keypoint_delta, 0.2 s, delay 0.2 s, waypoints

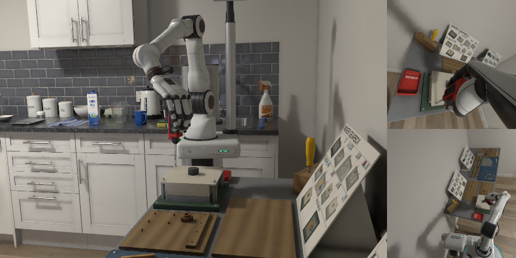R -66 238 1429, -1 100 0, 74 1 -67, 36, tips 17 40 175, 30 94 178, 6 99 178, -18 89 173, -38 122 156. Base. Camera 471, 0 17 99, 100 2 0

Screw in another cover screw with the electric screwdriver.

R500509501511499490488499511t507537487i499476492m500487496r500500500l500504499 B500500500
